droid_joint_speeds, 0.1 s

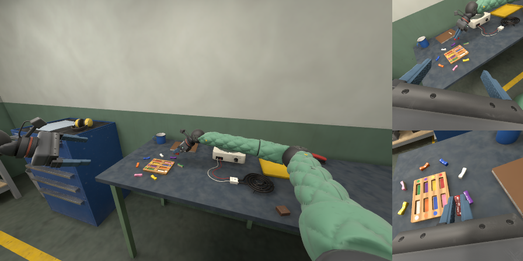R joints 75 61 -75 100 -92 43 -7, 899 -311 927, 56 52 -64, 68 -73 0, 13. L joints 52 38 -26 118 87 -73 144, 736 106 1123, 31 -83 -46, -91 -12 -40, 110. Torso joints 566. Camera 144 -47 1366, 82 -46 -34, -49 -87 0

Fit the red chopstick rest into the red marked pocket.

[0.05, -0.35, -0.04, -0.13, -0.24, 0.06, 0.25, 0.91, 0.00, 0.00, 0.00, 0.00, 0.00, 0.00, 0.00, 0.00, 0.001]
